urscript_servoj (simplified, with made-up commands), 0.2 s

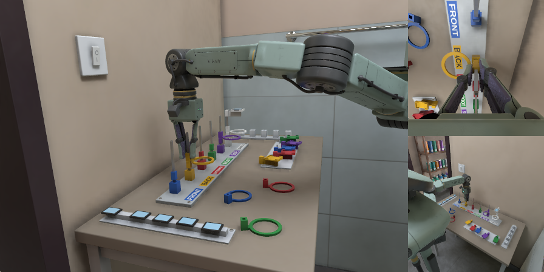R joints -63 111 92 80 69 92 -110, 764 215 93, 0 0 -100, 100 6 0, 13. Torso joints 610. Base. Camera 364 935 324, 42 -88 -22, -90 -42 -5
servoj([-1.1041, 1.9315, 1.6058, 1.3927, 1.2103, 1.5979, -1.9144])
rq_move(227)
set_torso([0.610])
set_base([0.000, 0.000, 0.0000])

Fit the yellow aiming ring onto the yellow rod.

servoj([-1.1021, 1.9227, 1.6143, 1.3948, 1.2144, 1.5919, -1.9156])
rq_move(255)
